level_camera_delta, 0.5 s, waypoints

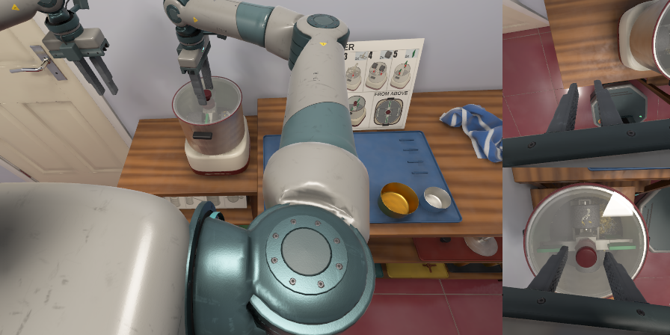R -178 552 650, 0 100 0, -18 0 -98, 63. L -448 482 603, 0 100 0, 100 0 -1, 29. Base. Camera 767, -5 83 55, 100 6 0

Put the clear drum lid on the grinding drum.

R580428468500500500530 L500500500 B500500500
